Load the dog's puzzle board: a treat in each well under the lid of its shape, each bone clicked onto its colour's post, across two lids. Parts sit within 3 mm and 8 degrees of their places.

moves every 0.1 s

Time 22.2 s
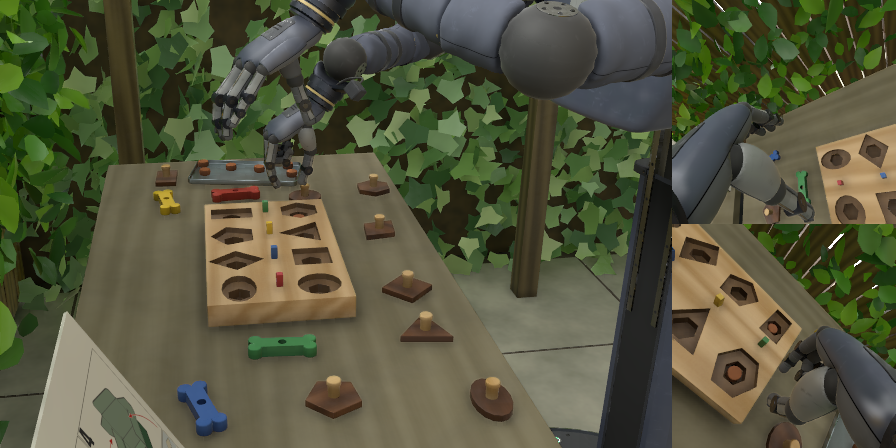C524 R481629596500600500405500469017t515525625i515569626m506544574r490540566l478539559e548581673 L480580514500600500592500540096t515512623i521394624m504394625r487393622l472396602e554545463

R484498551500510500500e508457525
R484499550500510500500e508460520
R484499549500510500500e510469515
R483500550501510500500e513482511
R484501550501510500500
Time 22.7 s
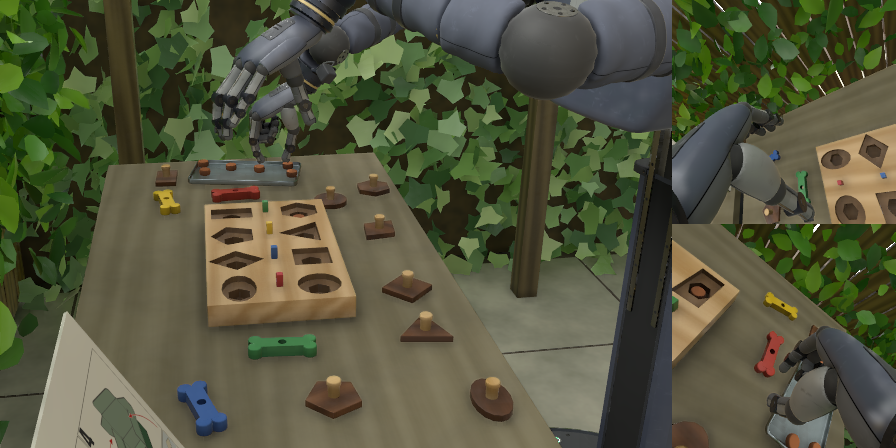C524 R473628624500600500401500487017t515525625i515569626m506544574r490540566l478539559e554563683 L480580514500600500592500540096t515512623i521394624m504394625r487393622l472396602e554545463

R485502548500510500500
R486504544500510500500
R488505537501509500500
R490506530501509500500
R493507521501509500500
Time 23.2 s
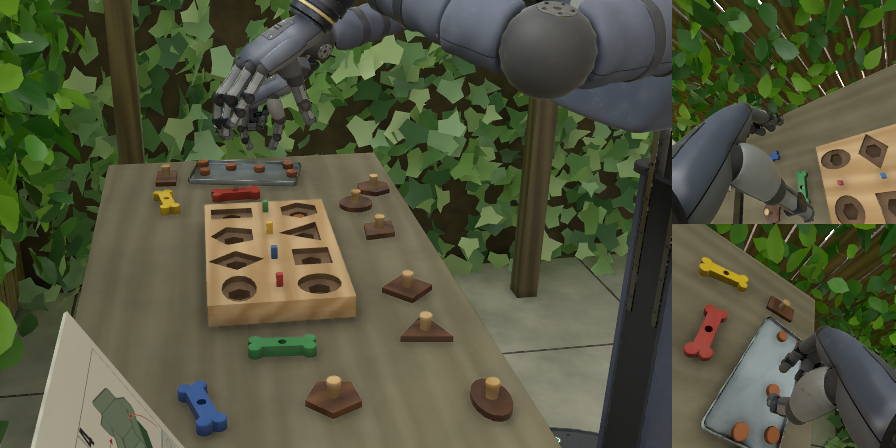C524 R466630644500600499400500503017t515525625i515569626m506544574r490540566l478539559e560566684 L480580514500600500592500540096t515512623i521394624m504394625r487393622l472396602e554545463

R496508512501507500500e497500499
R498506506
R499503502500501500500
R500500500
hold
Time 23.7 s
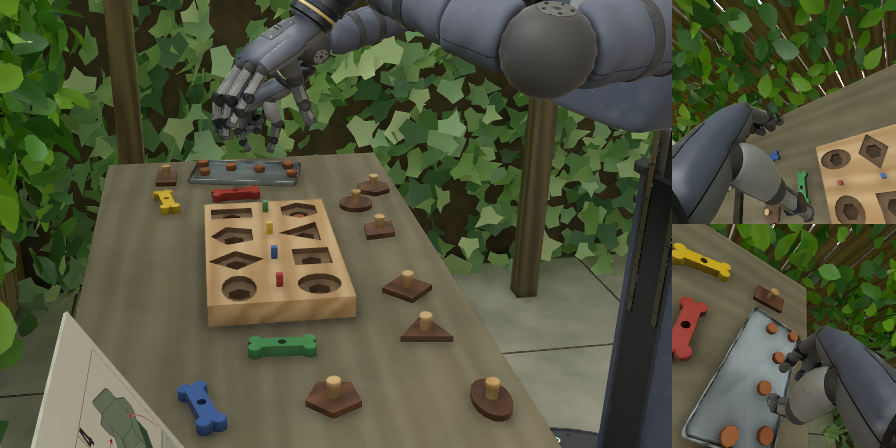C524 R465633650500600500401500511017t515525625i515569626m506544574r490540566l478539559e559566683 L480580514500600500592500540096t515512623i521394624m504394625r487393622l472396602e554545463

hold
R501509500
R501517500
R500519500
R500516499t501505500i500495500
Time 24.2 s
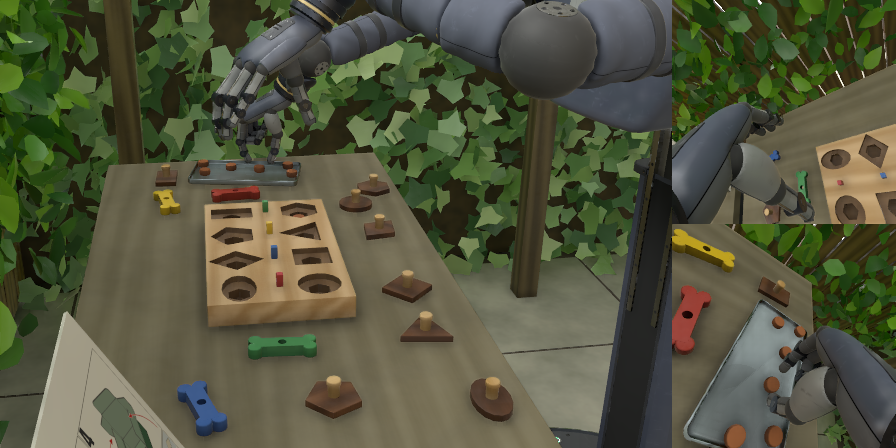C524 R465640650501600500401501511017t515525625i515569626m506544574r490540566l478539559e558568683 L480580514500600500592500540096t515512623i521394624m504394625r487393622l472396602e554545463

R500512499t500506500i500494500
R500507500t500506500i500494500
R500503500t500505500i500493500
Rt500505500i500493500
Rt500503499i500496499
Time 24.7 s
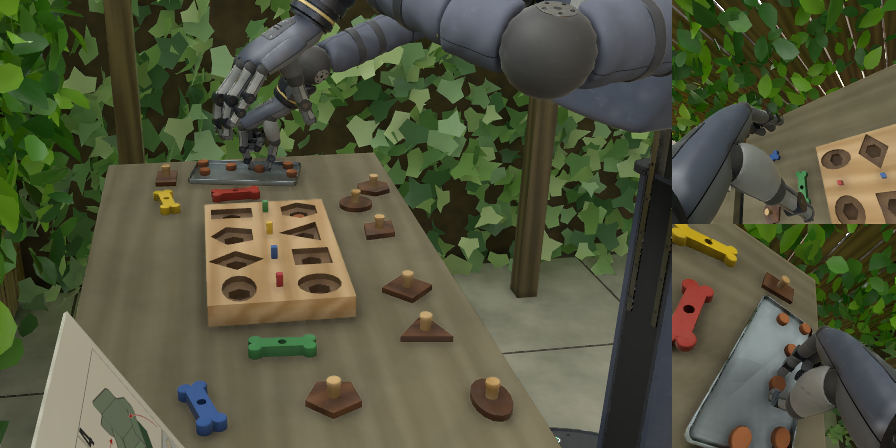C524 R465642649500600500401500511007t515531625i515562627m506544574r490540566l478539559e558570682 L480580514500600500592500540096t515512623i521394624m504394625r487393622l472396602e554545463

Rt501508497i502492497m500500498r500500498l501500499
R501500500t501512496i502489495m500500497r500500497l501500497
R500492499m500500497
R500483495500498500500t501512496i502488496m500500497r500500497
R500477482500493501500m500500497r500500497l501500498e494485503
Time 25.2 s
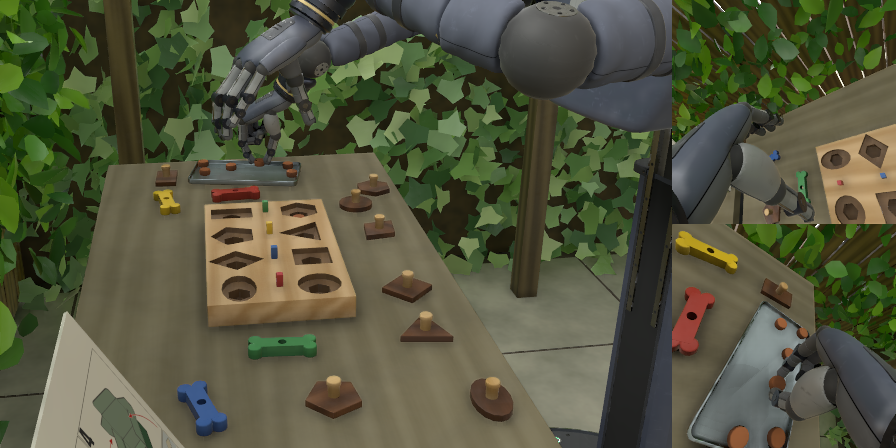C524 R465638648500600500400500509006t515532624i516561625m507544570r490540562l479539556e558568682 L480580514500600500592500540096t515512623i521394624m504394625r487393622l472396602e554545463

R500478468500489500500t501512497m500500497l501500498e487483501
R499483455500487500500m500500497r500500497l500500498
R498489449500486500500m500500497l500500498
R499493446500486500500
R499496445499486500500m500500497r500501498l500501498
